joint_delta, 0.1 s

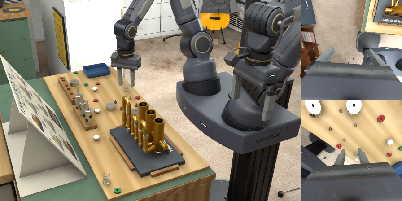R joints 5 14 4 123 -30 46 -25, 357 -243 931, 0 0 -100, 71 -71 0, 40. L joints 1 -17 -12 106 -23 86 -12, 266 376 1124, 0 0 -100, 0 -100 0, 110. Torso joints 513. Base. Camera 856 996 1583, -39 -79 -48, -90 44 1

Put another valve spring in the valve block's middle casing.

R499500500500499501502500
